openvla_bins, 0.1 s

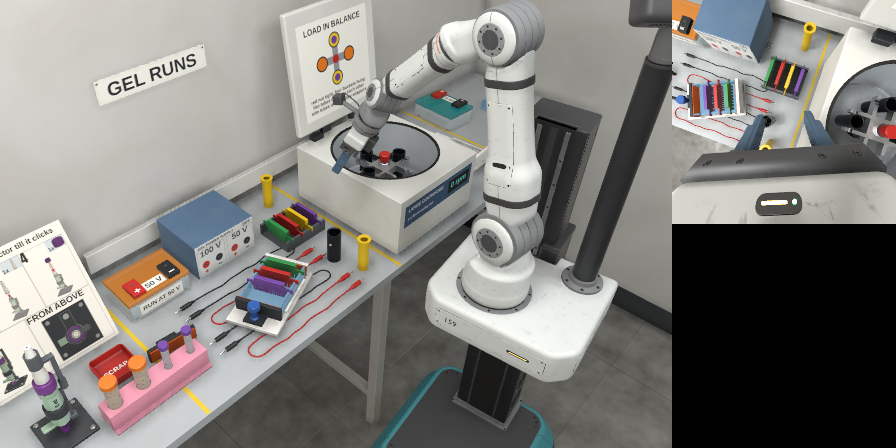R 15 -157 1523, -43 59 69, 35 -59 73, 56. Base. Camera 1117, 0 -78 -63

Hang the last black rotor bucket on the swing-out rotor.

128 128 128 128 128 128 131 140 128 126
